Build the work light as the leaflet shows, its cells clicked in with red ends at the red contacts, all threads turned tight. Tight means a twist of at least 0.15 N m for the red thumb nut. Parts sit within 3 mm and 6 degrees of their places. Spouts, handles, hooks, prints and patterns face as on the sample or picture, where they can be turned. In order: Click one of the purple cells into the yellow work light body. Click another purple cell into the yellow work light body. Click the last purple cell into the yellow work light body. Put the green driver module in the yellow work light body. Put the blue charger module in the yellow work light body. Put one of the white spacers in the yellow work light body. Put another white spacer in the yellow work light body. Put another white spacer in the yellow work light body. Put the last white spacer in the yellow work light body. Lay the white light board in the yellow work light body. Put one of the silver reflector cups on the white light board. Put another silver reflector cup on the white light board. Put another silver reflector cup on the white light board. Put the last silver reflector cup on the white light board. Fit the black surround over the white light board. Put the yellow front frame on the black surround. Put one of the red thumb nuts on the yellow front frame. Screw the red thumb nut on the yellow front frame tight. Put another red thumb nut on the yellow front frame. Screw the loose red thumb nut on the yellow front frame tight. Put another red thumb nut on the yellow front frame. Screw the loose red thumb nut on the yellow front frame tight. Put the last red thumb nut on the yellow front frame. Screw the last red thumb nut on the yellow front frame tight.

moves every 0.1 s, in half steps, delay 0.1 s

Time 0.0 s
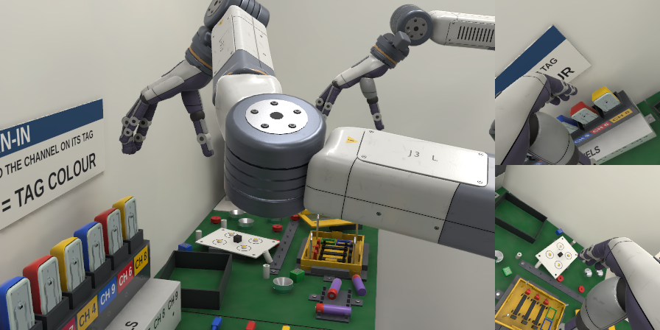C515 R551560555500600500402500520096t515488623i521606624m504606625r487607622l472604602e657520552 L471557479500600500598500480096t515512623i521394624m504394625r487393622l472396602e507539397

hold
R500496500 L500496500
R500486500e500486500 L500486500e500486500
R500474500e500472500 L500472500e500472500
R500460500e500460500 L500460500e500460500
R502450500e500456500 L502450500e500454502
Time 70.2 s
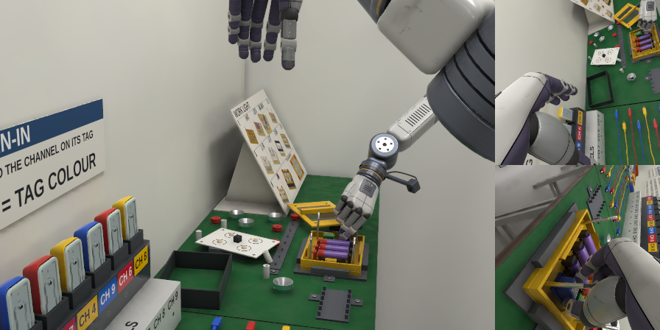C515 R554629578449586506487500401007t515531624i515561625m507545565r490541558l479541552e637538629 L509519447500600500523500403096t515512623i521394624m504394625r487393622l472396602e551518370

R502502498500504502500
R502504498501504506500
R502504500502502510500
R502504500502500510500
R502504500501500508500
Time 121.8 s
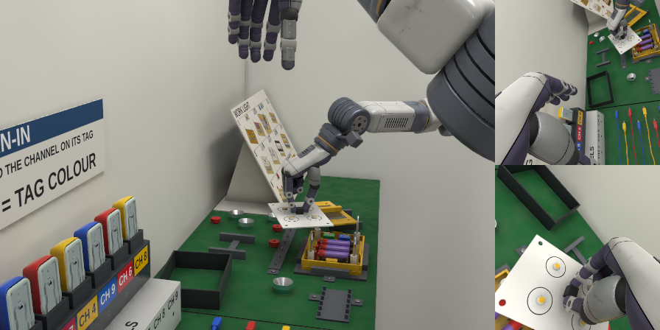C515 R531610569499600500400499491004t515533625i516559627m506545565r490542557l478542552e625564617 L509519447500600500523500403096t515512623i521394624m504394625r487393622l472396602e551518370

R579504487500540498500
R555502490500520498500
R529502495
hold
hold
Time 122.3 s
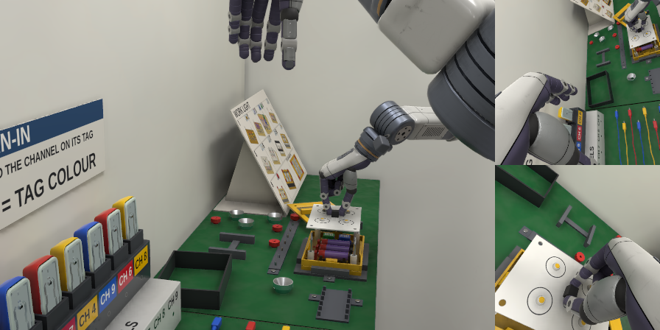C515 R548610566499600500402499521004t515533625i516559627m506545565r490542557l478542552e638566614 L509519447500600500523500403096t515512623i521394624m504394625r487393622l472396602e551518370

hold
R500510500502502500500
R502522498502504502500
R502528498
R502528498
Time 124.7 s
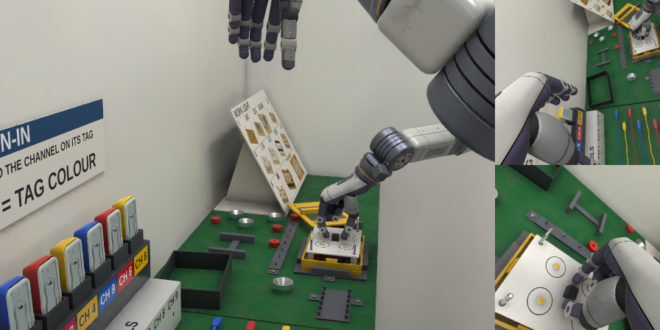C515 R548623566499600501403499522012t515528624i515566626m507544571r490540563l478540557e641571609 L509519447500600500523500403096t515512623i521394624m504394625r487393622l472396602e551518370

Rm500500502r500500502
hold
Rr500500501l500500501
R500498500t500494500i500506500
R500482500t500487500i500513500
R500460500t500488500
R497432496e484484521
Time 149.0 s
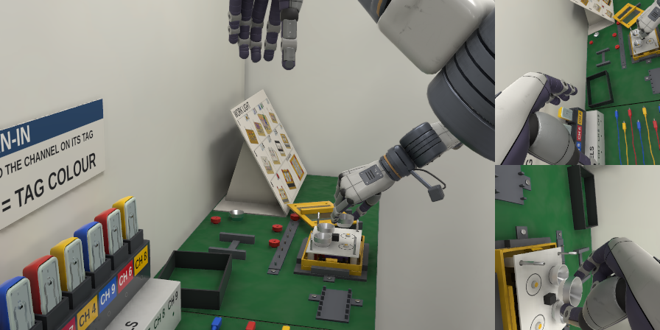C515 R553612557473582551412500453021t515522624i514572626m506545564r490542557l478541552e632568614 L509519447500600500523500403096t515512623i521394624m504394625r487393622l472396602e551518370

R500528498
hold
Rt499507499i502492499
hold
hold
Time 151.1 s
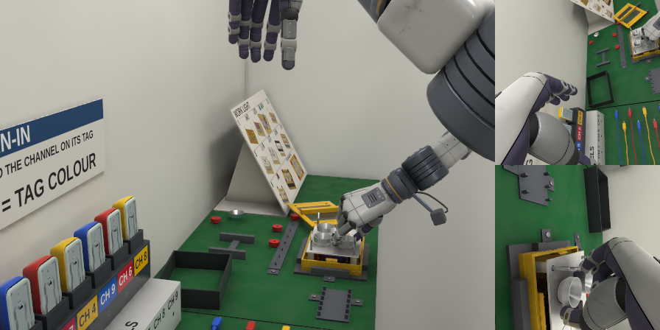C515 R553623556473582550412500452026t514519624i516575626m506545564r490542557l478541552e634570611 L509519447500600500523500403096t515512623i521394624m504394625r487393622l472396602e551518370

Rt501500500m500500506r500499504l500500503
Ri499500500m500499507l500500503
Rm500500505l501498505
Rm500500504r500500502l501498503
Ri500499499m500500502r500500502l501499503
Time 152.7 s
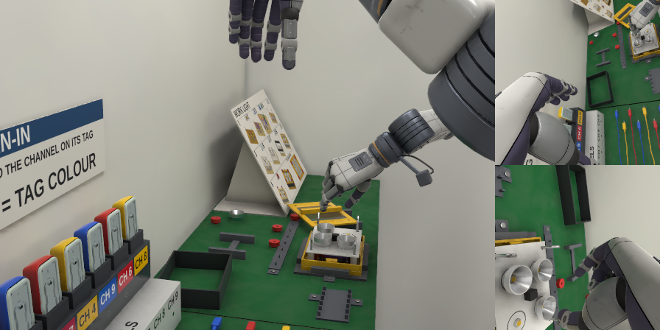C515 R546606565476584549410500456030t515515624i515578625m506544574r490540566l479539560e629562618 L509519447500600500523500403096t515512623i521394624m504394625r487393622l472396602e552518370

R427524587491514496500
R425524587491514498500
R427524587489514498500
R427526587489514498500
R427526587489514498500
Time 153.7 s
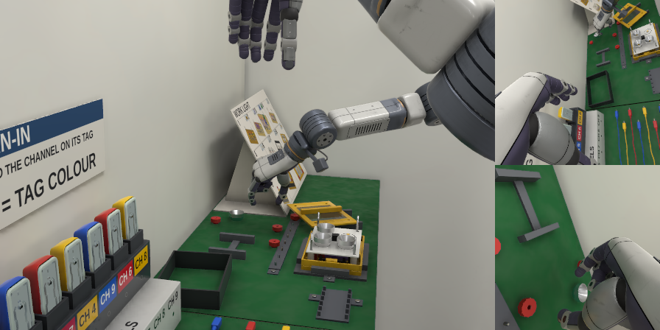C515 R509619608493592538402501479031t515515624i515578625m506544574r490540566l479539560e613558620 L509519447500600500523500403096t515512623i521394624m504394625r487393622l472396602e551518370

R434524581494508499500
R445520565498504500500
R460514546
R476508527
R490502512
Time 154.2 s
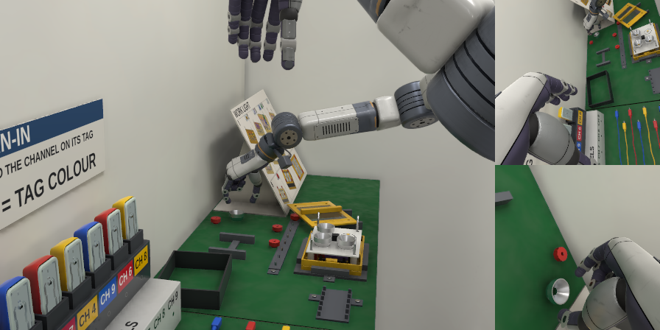C515 R494624625496594533401501486031t515515624i515578625m506544574r490540566l479539560e600560616 L509519447500600500523500403096t515512623i521394624m504394625r487393622l472396602e551518370

hold
hold
hold
R504512497510502508500
R507524493519502515500
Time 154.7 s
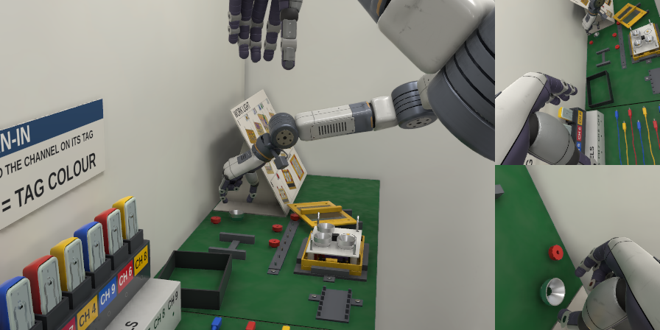C515 R493624627495594534401500486031t515515624i515578625m506544574r490540566l479539560e599560615 L509519447500600500523500403096t515512623i521394624m504394625r487393622l472396602e551518370

R508536488524500520500
R506536491522500520500
R503534495515500514500
R502528498
R500518500
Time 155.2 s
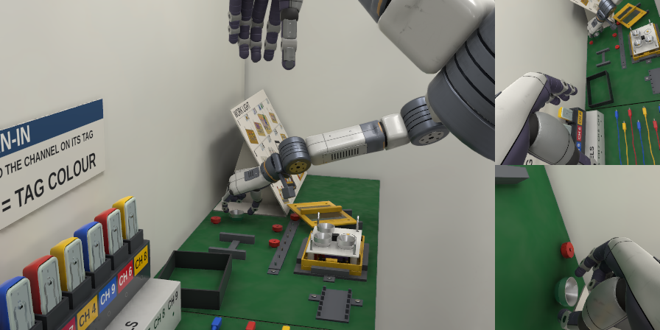C515 R494632626483586549402488485031t515515624i515578625m506544574r490540566l479539560e604568611 L509519447500600500523500403096t515512623i521394624m504394625r487393622l472396602e551518370

hold
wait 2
R500500500
Rt500505500i500495500
hold
Rt500505500
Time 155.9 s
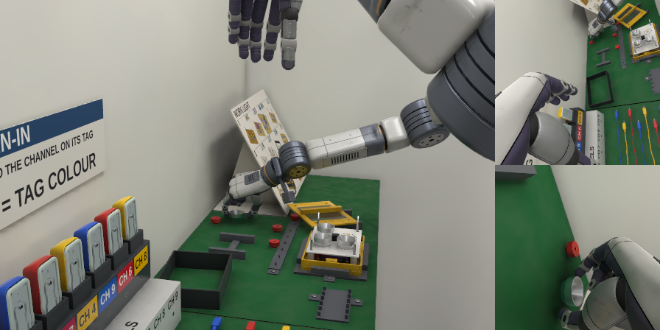C515 R494634626483585549402488485027t515517625i515575625m506544574r490540566l479539560e604569609 L509519447500600500523500403096t515512623i521394624m504394625r487393622l472396602e552518370

Rt500505500i500496500
Ri500496500
Rt500504500i500496500
Rt500503499i500497499r500500499
Rt500507499i500494499m500500497r500500497l500500498
hold
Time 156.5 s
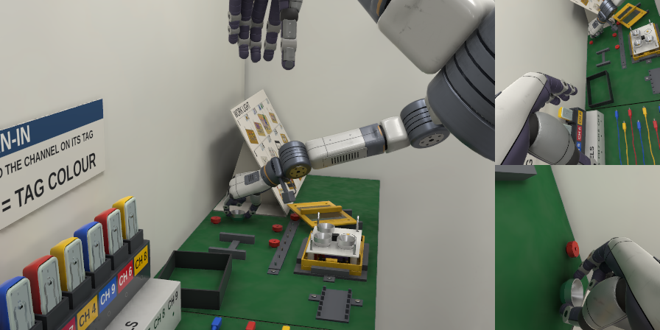C515 R494634626483585549402488485021t515522625i515572625m506543574r490540566l479539560e604569609 L509519447500600500523500403096t515512623i521394624m504394625r487393622l472396602e551518370

Rt501508499i501493499m500500497r500500497l501500497
Ri501492499m500500497r500500497
Rm500500497r500500497l501500498
Rm500500497r500500497l500500498
hold
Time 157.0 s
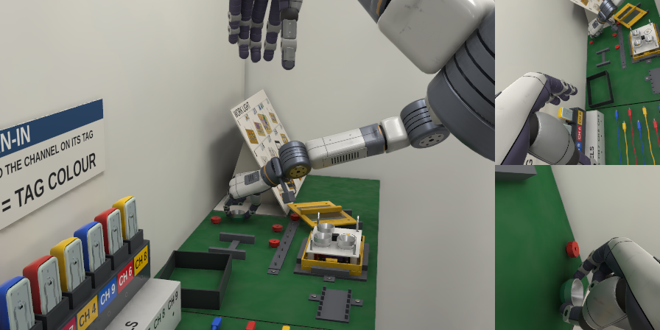C515 R494634626483585549402488485020t515523625i515571625m506544568r491540561l479539556e604569609 L509519447500600500523500403096t515512623i521394624m504394625r487393622l472396602e551518370

R500488500t500508498m500500497r500501498l500500498
R500468500e503482518
R505444495500498498500
R519426484501494496500m500501499r499501499l500501499
R541426466500484490500
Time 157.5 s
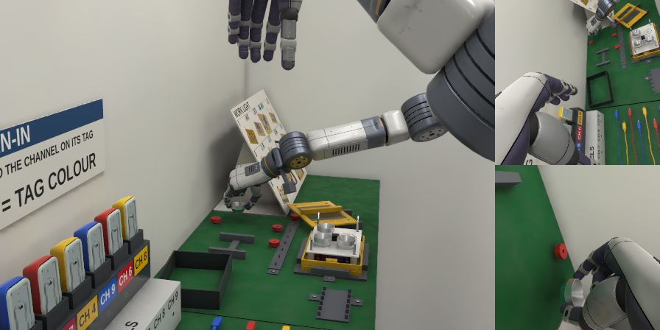C515 R495626625483586549402489485020t515523624i515571625m506544565r491541559l479540553e605566613 L509519447500600500523500403096t515512623i521394624m504394625r487393622l472396602e551518370

R564442448500474480500
R579464434501462471500r500501499l500501499
R584472427502454469500
R586474427505448471500
R588474427505444475500
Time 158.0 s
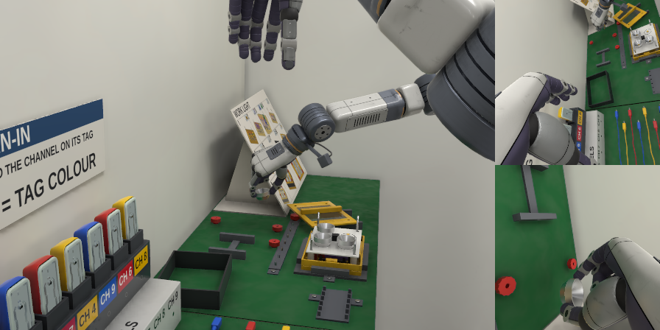C515 R512614611486587546410508457020t515523624i515571625m506544564r490542557l478541552e615552624 L509519447500600500523500403096t515512623i521394624m504394625r487393622l472396602e551518370

R589476429504442479500
R590476428501438486500
R589474431496434491500
R589474433491432494500
R587476433487430494500
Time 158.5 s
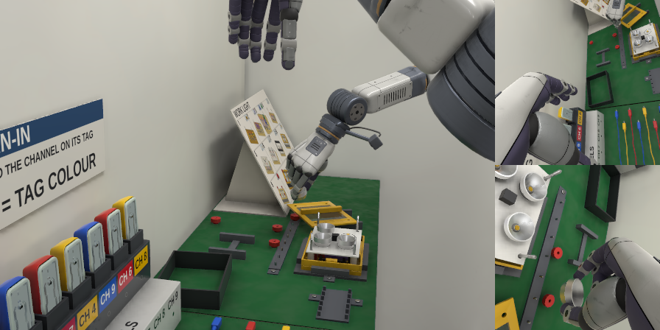C515 R533607593474589538445519418020t515523624i515571625m506544564r490542557l478541552e625536631 L509519447500600500523500403096t515512623i521394624m504394625r487393622l472396602e551518370

R586476435481428495500
R582480438477428496500
R580490440475430495500
R564518450479442496500
R537556469485464497500
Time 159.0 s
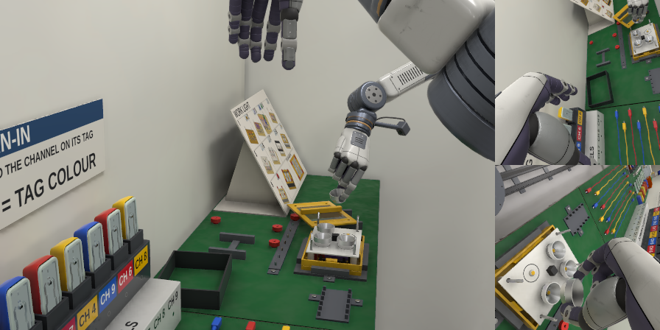C515 R554603576465594504503505400020t515523624i515571625m506545564r490542557l478541552e633524633 L509519447500600500523500403096t515512623i521394624m504394625r487393622l472396602e551518370

R514576487491484498500
R504564497
R502540500
hold
R500504500
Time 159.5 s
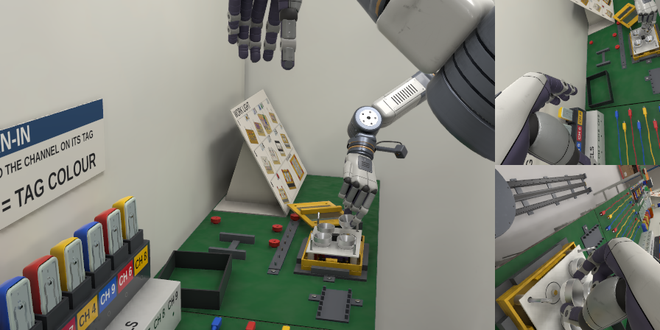C515 R558617572466594495514499401020t515523624i515571625m506545564r490542557l478541552e631532632 L509519447500600500523500403096t515512623i521394624m504394625r487393622l472396602e551518370

hold
hold
R502510502498500500500
R507520503496500503500
R507524503494500503500
R505520503
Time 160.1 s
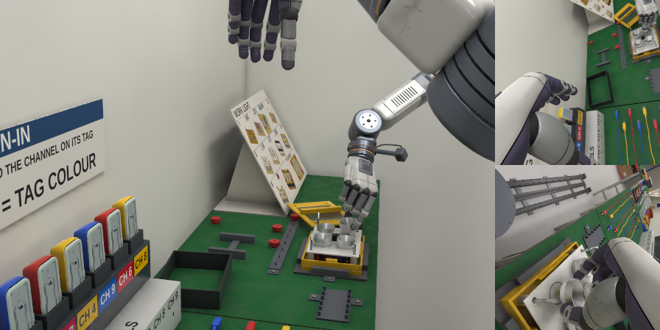C515 R558619573465594494514499401020t515523624i515571625m506545564r490542557l478541552e631533631 L509519447500600500523500403096t515512623i521394624m504394625r487393622l472396602e551518370

R502516502
R500514500
hold
hold
hold
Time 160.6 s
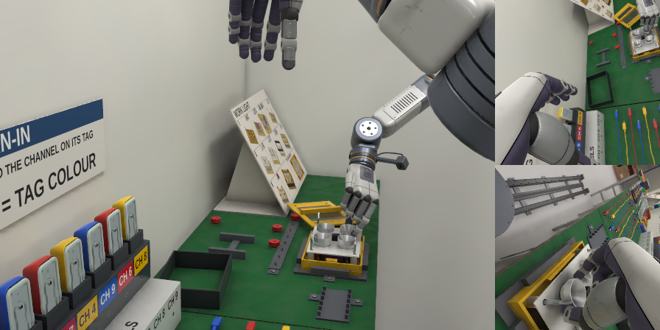C515 R559622573464593492514497401020t515523624i515571625m506545564r490542557l478541552e631535631 L509519447500600500523500403096t515512623i521394624m504394625r487393622l472396602e551518370

Rt501505499i501494499
Rt500502500i500498500
Rt500499500i500501500
Rt500497500i500503500
Rt500496500i500505500
hold
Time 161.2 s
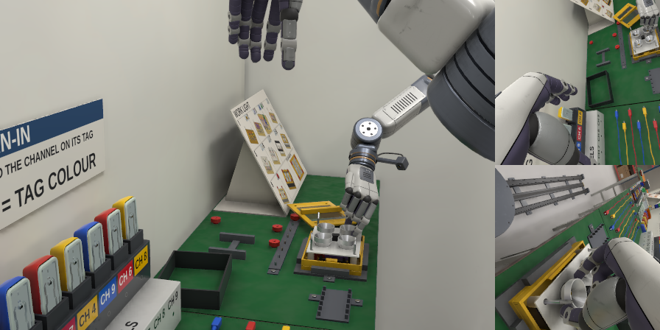C515 R559623573465593492514497401024t514520624i515573626m506545564r490542557l478541552e631535631 L509519447500600500523500403096t515512623i521394624m504394625r487393622l472396602e551518370

R500500500i500502500m500499504r500500502l500498502
Rm500500506r500497504l501498503
Rm500500506r500499506l501498503
Rm500500505r500500504l501500505
Rm500499504r500501503l500500504
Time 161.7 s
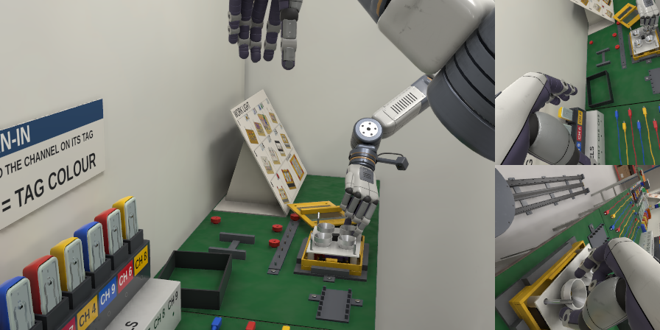C515 R559623573465593492514497401027t514518624i515576626m506544571r490540562l479539555e631535631 L509519447500600500523500403096t515512623i521394624m504394625r487393622l472396602e551518370

Rr500500502
Rr500500502l500500502
hold
R500494500r500500501
R500480500
R500466500
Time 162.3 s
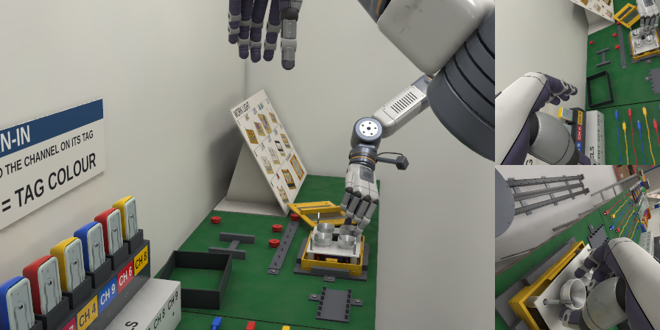C515 R559622573465593492514497401027t514518624i515576626m506543574r490541566l479539560e631535631 L509519447500600500523500403096t515512623i521394624m504394625r487393622l472396602e551518370

R500454500
R500456500
R500464500
R500478500
hold
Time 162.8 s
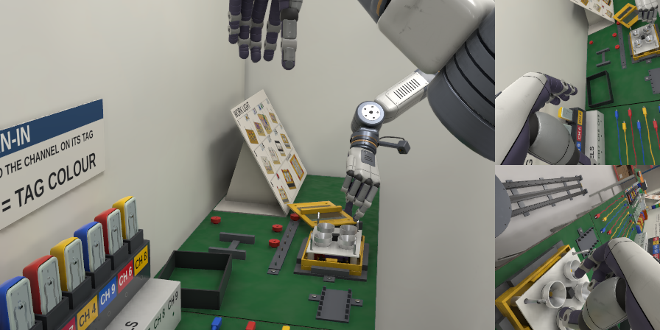C515 R559612573465593492514497401027t514518624i515576626m506543574r490541566l479539560e633529632 L509519447500600500523500403096t515512623i521394624m504394625r487393622l472396602e551518370

hold
hold
Rt501498500i500503499m500501501
Rt500486501i501517498m499504512r499500504l500500501
Rt500466496i503534493m498527535r498509529l501499514
Rt498457488i505542487m498564538r496543548l497519540
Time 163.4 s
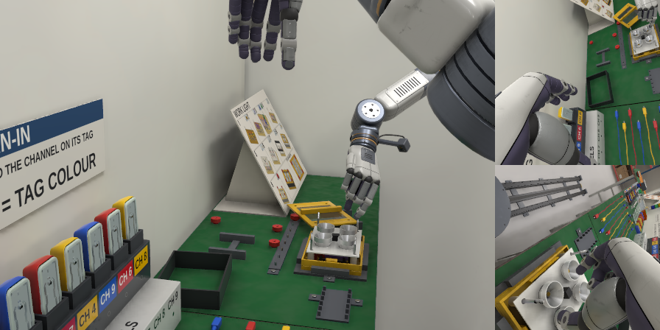C515 R559612573465593492514497401042t515509625i515587624m506545582r490540569l479539561e633528632 L509519447500600500523500403096t515512623i521394624m504394625r487393622l472396602e551518370

Rt499463483i505535484m499578519r496582534l492561539
Rt500478485m500556500r498573511l488583508
Rt502490492i502509494m500525494r502543493l494561486
Rt501496496m500510496r502518491l500526483
Rm500505497l501508492
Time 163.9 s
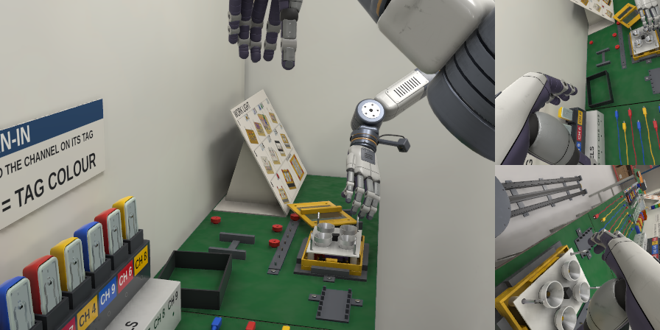C515 R559612573465593492514497401096t515464608i521629608m504626611r487624609l469618590e633528632 L509519447500600500523500403096t515512623i521394624m504394625r487393622l472396602e551518370

R489500494t500504504i500494505m500496504r500499502l502500500
R473502485500502500500i500493505m500495504r500496504
R448506471500512498500t500504504m500495504
R425508459501526494500t500502501i500498501m500499500r500498502e449556489
R409510450501542492500t500504502i500498501
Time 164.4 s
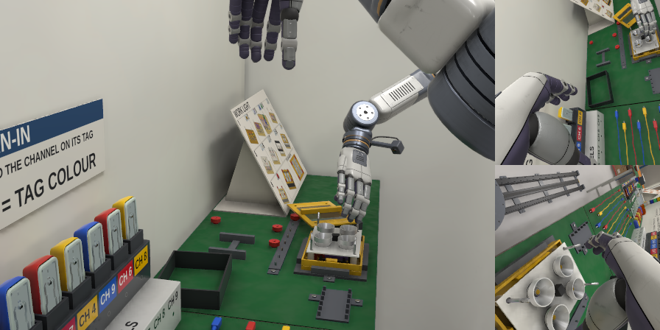C515 R552613569465594494509497400096t515468611i521623612m504624613r488625609l471620589e630533632 L509519447500600500523500403096t515512623i521394624m504394625r487393622l472396602e551518370

R407508446500556488500t500501501i500501500m500501500
R406508444497566486500t500502501i500500501m500499501e437572467
R404506444495572487500t500498499m500499501e437580457
R402508445494576489500t500501500
R398510446492576489500t500499500l500500501
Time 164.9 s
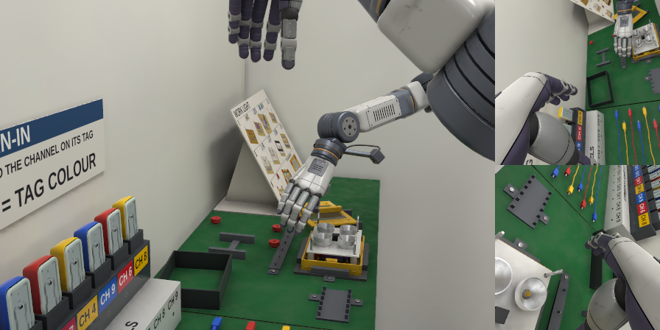C515 R528615556477597508458497409096t515470612i521623613m504624614r488624610l471620589e613550625 L509519447500600500523500403096t515512623i521394624m504394625r487393622l472396602e551518370

R399510448490576490500
R401510449488576490500
R403510449488574492500t500501500
R403510449489574494500t500501500
R403510449487574494500
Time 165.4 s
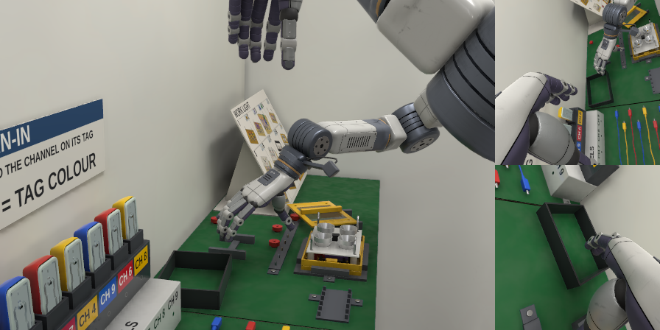C515 R504617543492599509412497453096t515470612i521623613m504624614r488624610l471620590e596571604 L509519447500600500523500403096t515512623i521394624m504394625r487393622l472396602e551518370

R403512449487574496500
R403512451487566498500
R410512452490550500500
R426514461494532501500
R448516473498516500500
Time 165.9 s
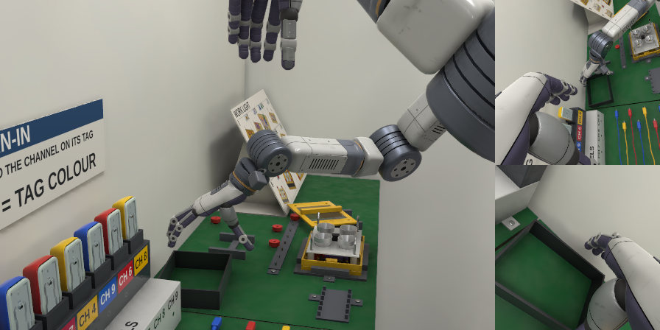C515 R480620530497600500400497505096t515470612i521623613m504624614r488624610l471620590e578580575 L509519447500600500523500403096t515512623i521394624m504394625r487393622l472396602e551518370

R471514485
R489510494
R498504500
hold
hold
R500514500
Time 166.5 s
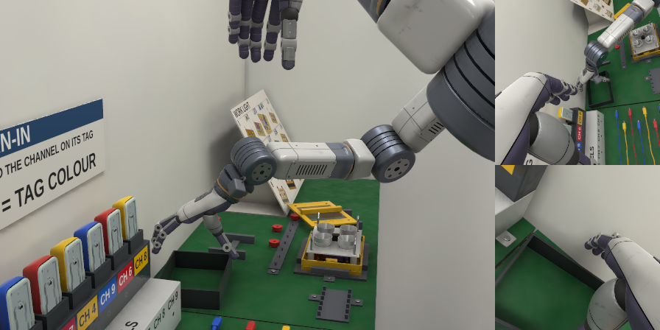C515 R475622527497600500400497509096t515470612i521623613m504624614r488624610l471620590e573579567 L509519447500600500523500403096t515512623i521394624m504394625r487393622l472396602e551518370

R502528502
R502538502
R502536500
R502532500
R502526500e502502500
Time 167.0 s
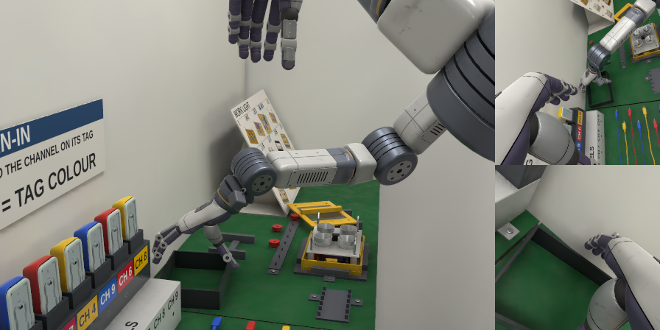C515 R475628528497600500400497509096t515470612i521623613m504624614r488624610l471620590e574580566 L509519447500600500523500403096t515512623i521394624m504394625r487393622l472396602e551518370

R500516500e500500502
Re500498502
hold
hold
hold
Rt500503502i500494504m500496503r500494504l501496504
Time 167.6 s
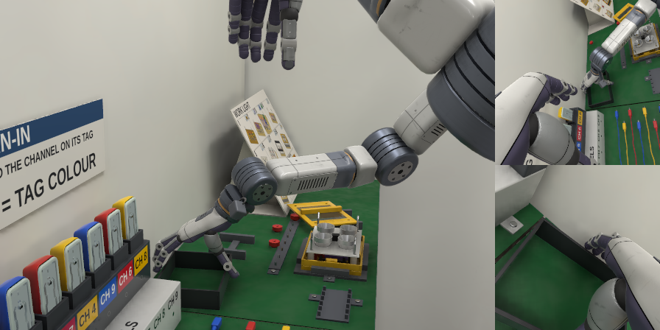C515 R475632527497600500400497509096t515470612i521623613m504624614r488624610l471620590e574580566 L509519447500600500523500403096t515512623i521394624m504394625r487393622l472396602e551518370

hold
Rt500503502i500494504m500496504r500495504l501496504
Rt500503502i500499501m500496504r500495503l500495504
Rm500495504r500495503l500495504
Rt500497498m500494503r500495503l500495504
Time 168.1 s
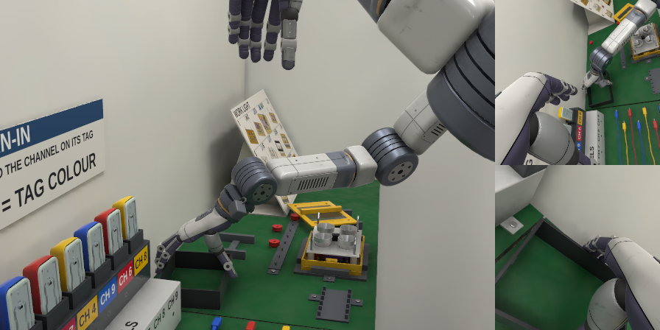C515 R475632527497600500400497509096t515474615i521618617m504618619r488617616l472613596e574580566 L509519447500600500523500403096t515512623i521394624m504394625r487393622l472396602e551518370

Rm500494504r500501500l500495504
Rt500505502i500496502m500499500r499500500l500497502
Rt500515507i500493503m500500499r500498501
Rt500521509i500490504m500498499
Rt500519507i500490504m500494501r500497501
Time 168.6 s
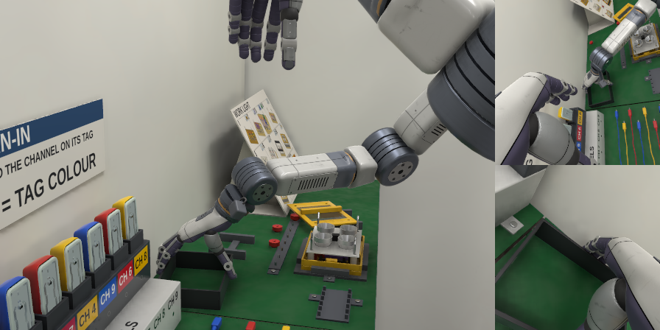C515 R475632527497600500400497509096t515476616i521617618m504616620r487616617l473605602e574580566 L509519447500600500523500403096t515512623i521394624m504394625r487393622l472396602e551518370

Ri500488505m500492502r500495502l499502499
hold
Rt499514505
Ri499487505
R500498500500502500500
R500480500
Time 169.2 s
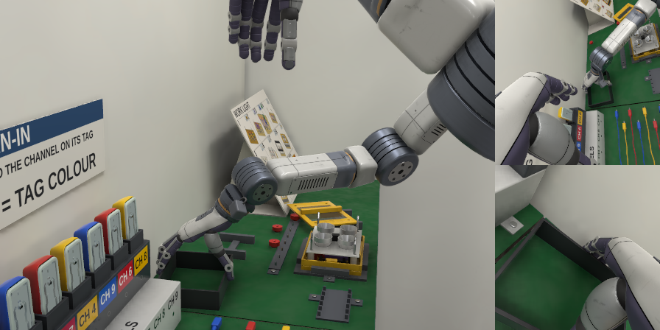C515 R475632527497600500400497509096t516479618i521616618m504615621r487615617l472607601e574580566 L509519447500600500523500403096t515512623i521394624m504394625r487393622l472396602e551518370

R500454500
R498422500t498514504i500488504
R502402502
R518396511
R541408523500502500500e510494545
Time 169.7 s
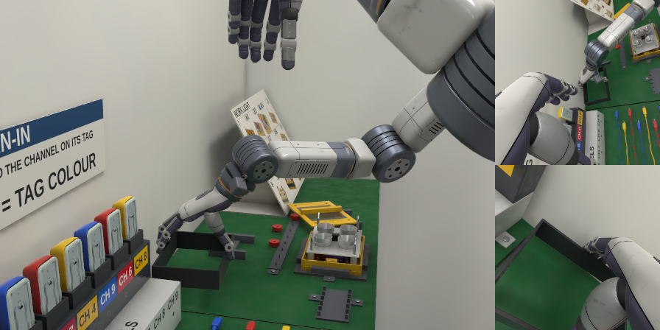C515 R476618528497600500401497510096t516479618i521616618m504614621r487615617l472607601e573578568 L509519447500600500523500403096t515512623i521394624m504394625r487393622l472396602e551518370

R572444538e539508558
R595476550500504498500t497513504r501495502e565518565
R606496556500506498500
R606500556500506498500
R606504554500504498500
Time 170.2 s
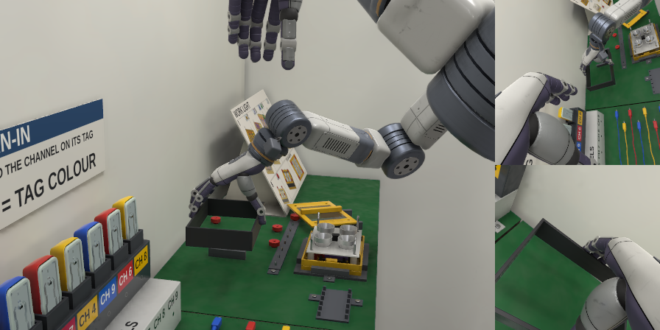C515 R493605537496600500401496513096t516479618i521616618m504614621r487615617l472607601e584580582 L509519447500600500523500403096t515512623i521394624m504394625r487393622l472396602e552518370

R606502556500504498500t496512504
R606502556500504498500
R606502558500506498500
R606502556500506498500e599476565
R606502554500506498500e602464567
